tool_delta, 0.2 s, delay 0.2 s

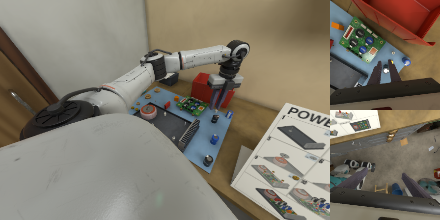R 396 223 -324, 0 100 0, 54 0 -84, 128. L 254 365 431, -1 100 -1, 99 1 12, 24. Base. Head 58 42. Camera 440, 0 67 74, 100 0 0

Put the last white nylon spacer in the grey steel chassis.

R500500500500500500500 L523541526499501494500 B500500500 E499500
